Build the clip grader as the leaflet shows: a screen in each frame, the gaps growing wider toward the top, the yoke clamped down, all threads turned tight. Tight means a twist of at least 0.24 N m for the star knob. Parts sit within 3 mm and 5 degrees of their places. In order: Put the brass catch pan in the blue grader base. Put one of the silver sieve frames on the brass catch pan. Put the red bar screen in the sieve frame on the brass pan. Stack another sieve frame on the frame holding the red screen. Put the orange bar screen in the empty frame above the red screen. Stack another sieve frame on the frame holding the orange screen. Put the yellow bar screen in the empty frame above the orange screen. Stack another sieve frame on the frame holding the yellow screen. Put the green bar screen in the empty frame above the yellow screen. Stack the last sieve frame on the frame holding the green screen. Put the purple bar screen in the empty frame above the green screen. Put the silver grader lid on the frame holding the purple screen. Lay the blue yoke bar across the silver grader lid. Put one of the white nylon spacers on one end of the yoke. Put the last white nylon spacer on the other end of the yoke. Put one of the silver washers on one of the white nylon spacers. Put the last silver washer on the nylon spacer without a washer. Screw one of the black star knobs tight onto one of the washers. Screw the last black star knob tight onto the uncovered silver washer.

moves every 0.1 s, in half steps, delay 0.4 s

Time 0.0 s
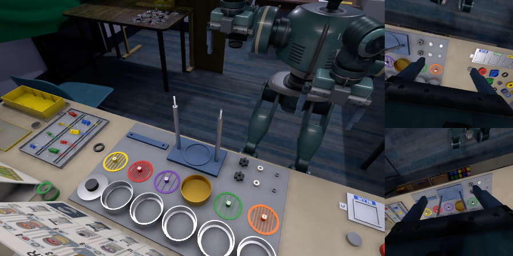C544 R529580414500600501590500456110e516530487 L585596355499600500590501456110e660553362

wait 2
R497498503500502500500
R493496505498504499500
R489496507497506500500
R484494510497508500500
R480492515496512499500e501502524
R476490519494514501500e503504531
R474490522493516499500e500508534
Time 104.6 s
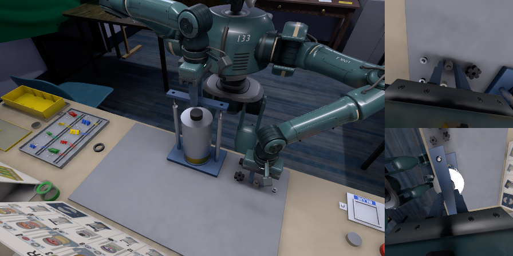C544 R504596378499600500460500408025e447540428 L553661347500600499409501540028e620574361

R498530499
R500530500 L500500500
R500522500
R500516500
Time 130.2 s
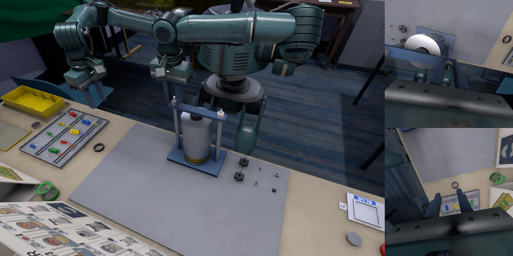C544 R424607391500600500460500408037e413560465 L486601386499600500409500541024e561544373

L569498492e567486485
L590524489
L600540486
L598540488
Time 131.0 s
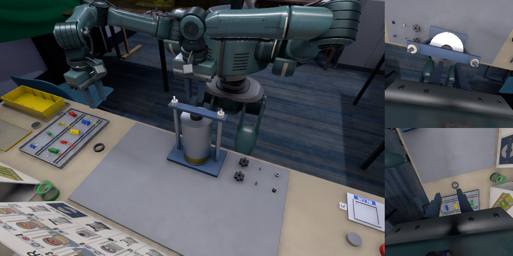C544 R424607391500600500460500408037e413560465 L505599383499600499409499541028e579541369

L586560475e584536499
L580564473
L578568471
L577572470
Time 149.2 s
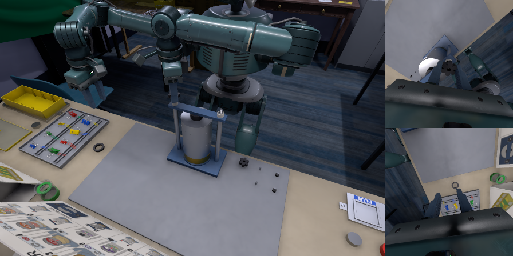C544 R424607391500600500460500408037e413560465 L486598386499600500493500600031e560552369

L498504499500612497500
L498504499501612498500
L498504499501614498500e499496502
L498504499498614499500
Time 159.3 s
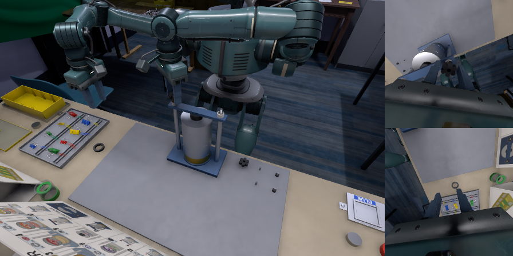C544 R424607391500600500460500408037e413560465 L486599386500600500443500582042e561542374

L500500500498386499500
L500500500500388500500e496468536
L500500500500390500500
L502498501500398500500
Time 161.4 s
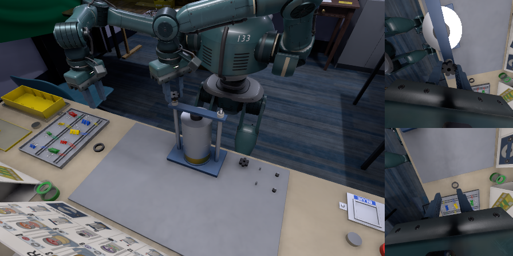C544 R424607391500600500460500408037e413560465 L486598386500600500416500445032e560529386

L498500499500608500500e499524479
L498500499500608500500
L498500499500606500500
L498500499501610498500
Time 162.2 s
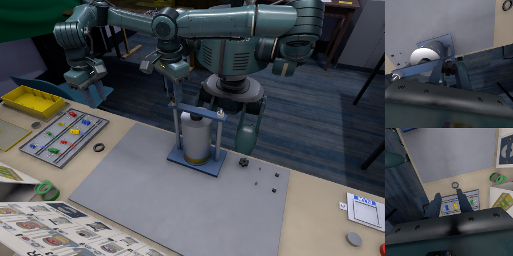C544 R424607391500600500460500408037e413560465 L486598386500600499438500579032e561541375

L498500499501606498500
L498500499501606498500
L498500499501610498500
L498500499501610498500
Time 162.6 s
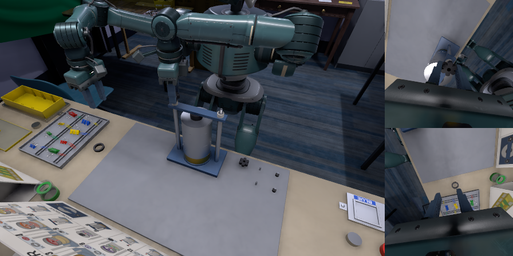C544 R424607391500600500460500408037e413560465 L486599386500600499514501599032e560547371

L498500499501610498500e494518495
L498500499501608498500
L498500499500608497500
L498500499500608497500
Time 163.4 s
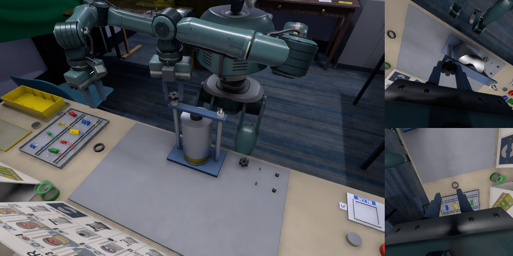C544 R424607391500600500460500408037e413560465 L486599386499600500597501476032e559557367

L498500499500544497510
L498500499498520499500
hold
L502502501
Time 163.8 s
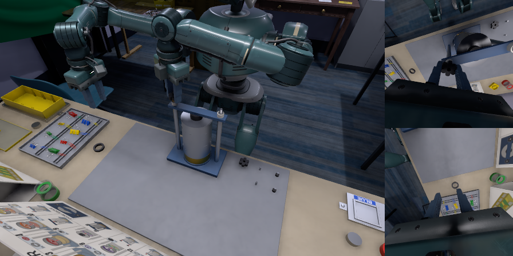C544 R424607391500600500460500408037e413560465 L486599386499600500554501416032e558561366

L502500501500492497500e502484504
L502500501501454498500e508462509
L500500500500412500500
L500500500499390502500
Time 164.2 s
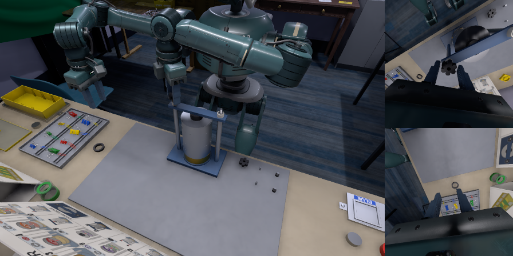C544 R424607391500600500460500408037e413560465 L486599386499600500542500409042e557562366

L500500500500388500500e506476508
L500500500500386500500
L500500500500386500500
L500500500499386502500
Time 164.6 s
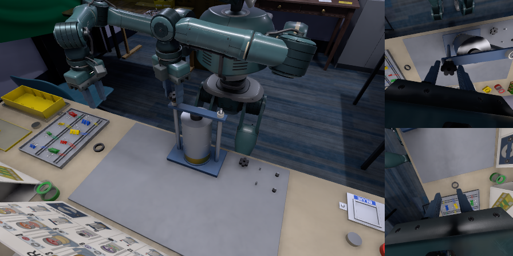C544 R424607391500600500460500408037e413560465 L486599386500600500576500435042e558557367

L500498500499386502500
L502500501500386500500e506472515
L500500500500388500500
L500500500500388500500
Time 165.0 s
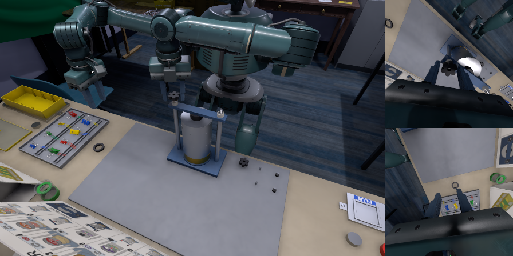C544 R424607391500600500460500408037e413560465 L486599386500600500599500512042e559552369

L500500500500386500500
L500500500500388500500
L500498500498386499500
L500500500498386499500
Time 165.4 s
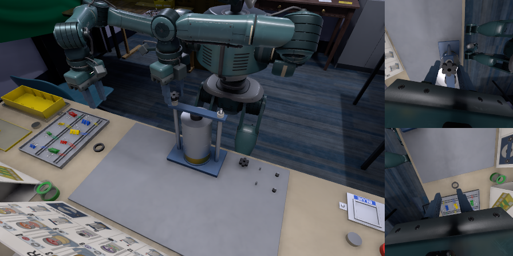C544 R424607391500600500460500408037e413560465 L486599386500600500558500582042e560546372

L500500500499386502500
L500500500499388502500
L502498501500388500500
L499500502500388500500
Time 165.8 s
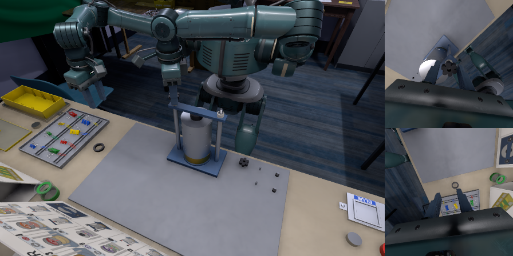C544 R424607391500600500460500408037e413560465 L486599386500600500478500598042e561542375

L499500502500386500500
L500500500498388499500
L500498500498388499500e495468537
L500500500500386500500
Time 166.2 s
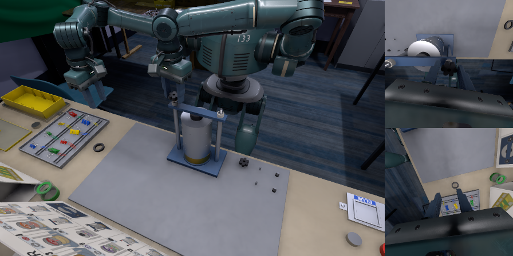C544 R424607391500600500460500408037e413560465 L486599386499600500414500550042e561536379

L500500500500388500500
L502500501500400500500
L500498500500418500500
L500500500500450500500
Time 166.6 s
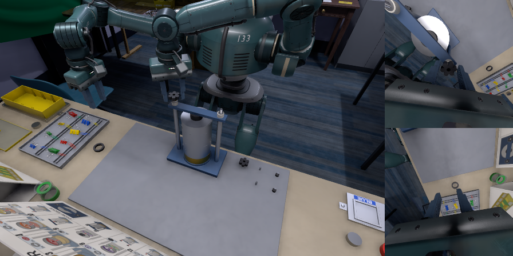C544 R424607391500600500460500408037e413560465 L486599386500600499405500470042e560530386

hold
hold
L500500500500500500460
hold
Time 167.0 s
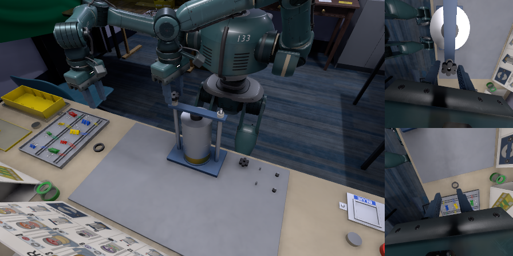C544 R424607391500600500460500408037e413560465 L486599386500600500440499420042e559525393

hold
hold
hold
hold
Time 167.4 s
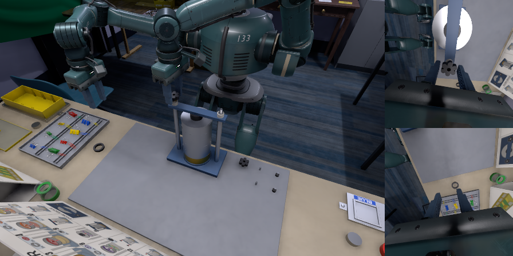C544 R424607391500600500460500408037e413560465 L486599386499600500447499415037e559525394

L501500498500548500500
L501500498500594500500
L501500498500612500500
L501500498500612500500e504524467
L501500498500612500500
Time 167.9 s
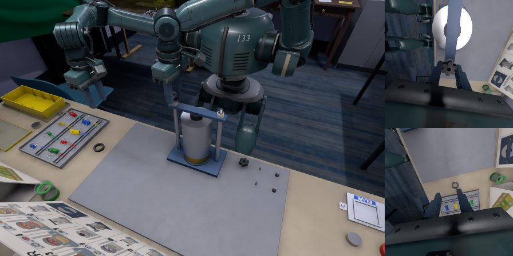C544 R424607391500600500460500408037e413560465 L486599386499600500447499415031e559525394

L501500498500614500500
L500500497500612500500
L498500499500614500500
L498500499500612500500
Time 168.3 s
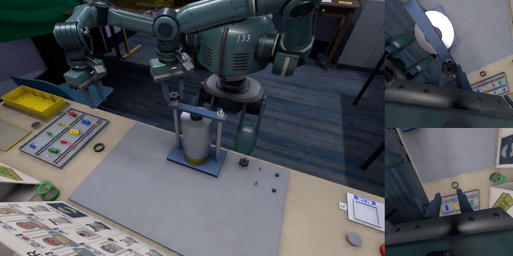C544 R424607391500600500460500408037e413560465 L486599386500600500404500473031e560530386

L498500499501614498500e498526477
L498500499501614498500
L498500499500614500500
L498500499501612498500
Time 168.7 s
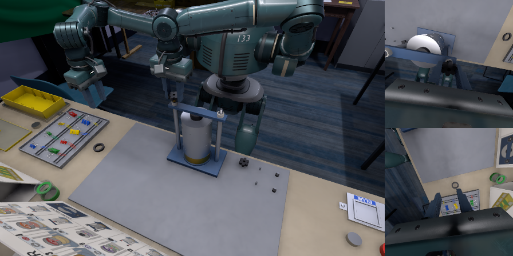C544 R424607391500600500460500408037e413560465 L486599386500600499415500553031e561536379

L498500499501612498500
L498500499501614498500e496526486
L498500499501614498500
L498500499501614498500
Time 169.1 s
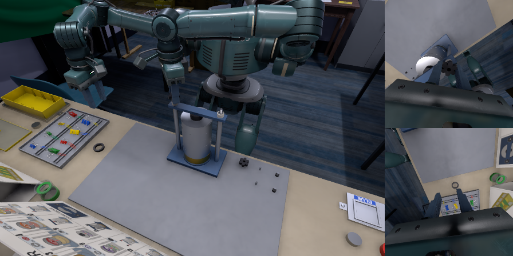C544 R424607391500600500460500408037e413560465 L486599386500600499482501598031e561542374

L498500499501612498500
L497500500501612498500e494520492
L498500499501612498500
L500500500501612498500
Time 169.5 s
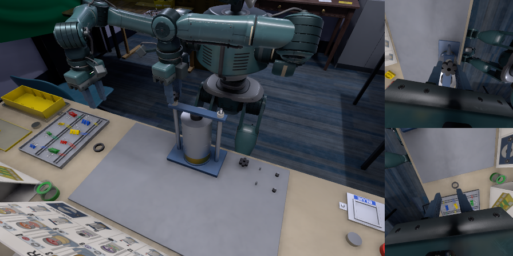C544 R424607391500600500460500408037e413560465 L486599386500600499561501579031e560548371

L500500500501614498500
L500500500500614497500
L500500500500610497500
L500500500500594497500
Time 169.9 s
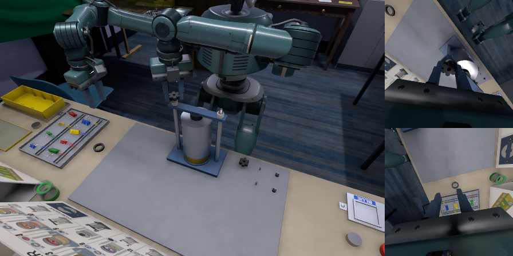C544 R424607391500600500460500408037e413560465 L486599386499600499600501509031e560553368

L500500500500574497510
L500500500500542497500
hold
hold
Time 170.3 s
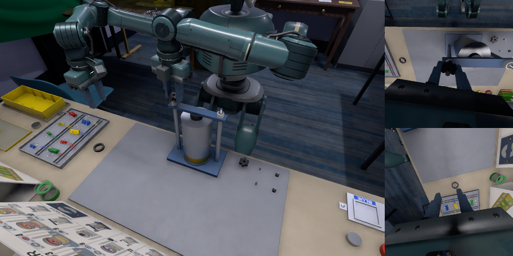C544 R424607391500600500460500408037e413560465 L486599386499600500581501441031e559558366

L500500500498492499500e502490504
L500500500500454500500e503484505
L500500500500412500500
L500500500500392500500
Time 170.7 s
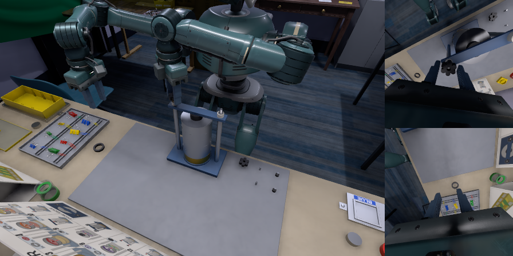C544 R424607391500600500460500408037e413560465 L486599386499600500548500412041e558560366

L500500500500388500500
L500500500500384500500
L500500500500386500500
L502500501500386500500e507472511
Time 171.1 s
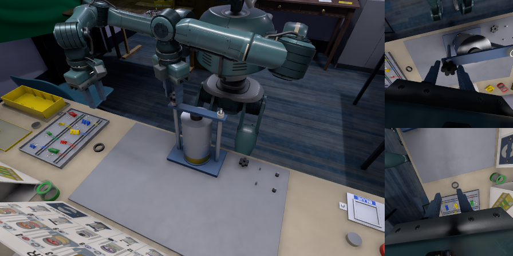C544 R424607391500600500460500408037e413560465 L486599386500600500573500432041e558557367

L500500500499386502500
L500500500497388500500
L500500500500386500500
L500500500500386500500
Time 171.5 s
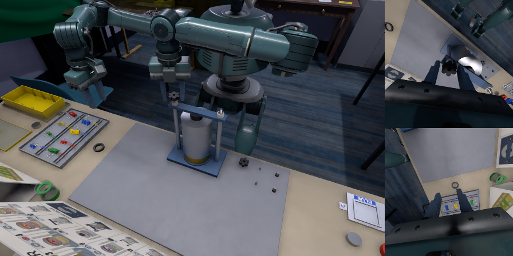C544 R424607391500600500460500408037e413560465 L486599386500600500600500507041e559554368

L500498500500386500500
L499498502499388502500e503468518
L500500500499388502500
L502500501500386500500
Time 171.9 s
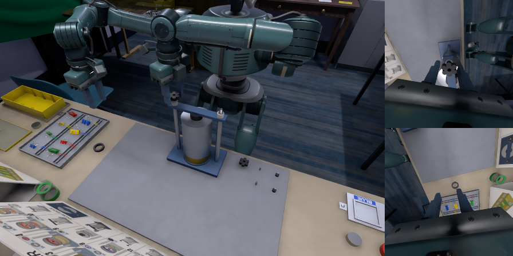C544 R424607391500600500460500408037e413560465 L486599386500600500562500578041e560548371

L502500501500386500500
L500500500500388500500
L500500500500386500500e500468528
L500500500498388499500
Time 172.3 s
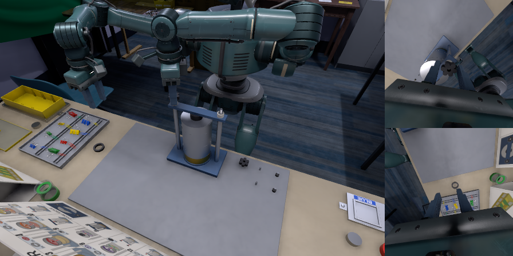C544 R424607391500600500460500408037e413560465 L486599386500600499494501600041e561542374

L500498500498386499500
L500500500500386500500
L500500500500388500500
L500500500500388500500
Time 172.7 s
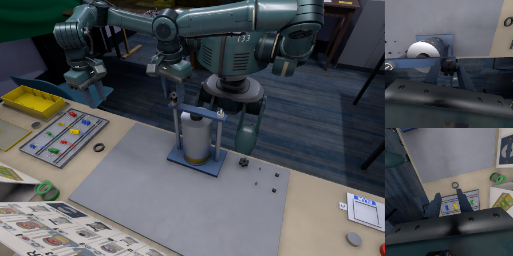C544 R424607391500600500460500408037e413560465 L486599386499600500416500554041e561536379

L500498500500388500500e494470542
L500500500500400500500
L500500500498418499500
L500500500498450499500
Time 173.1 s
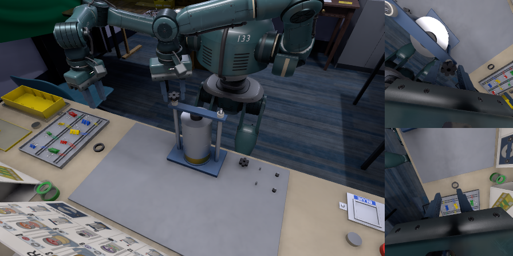C544 R424607391500600500460500408037e413560465 L486599386500600500403500475041e560531385

hold
hold
L500500500500500500460
hold
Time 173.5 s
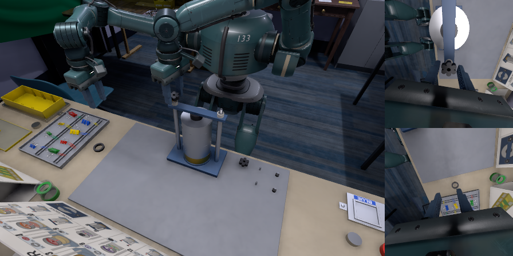C544 R424607391500600500460500408037e413560465 L486599386500600499444500417041e559525393

hold
hold
hold
hold
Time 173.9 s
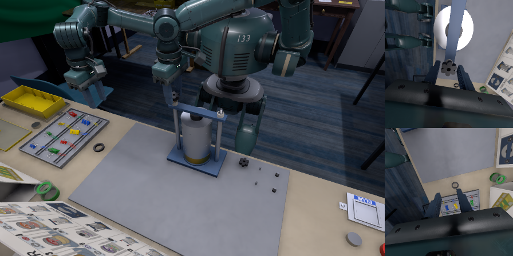C544 R424607391500600500460500408037e413560465 L486599386500600499452499412038e558525394

L500500500500548500500
L500500500502594501500
L500500500502612501500
L500502500502612501500
L500500500501612498500
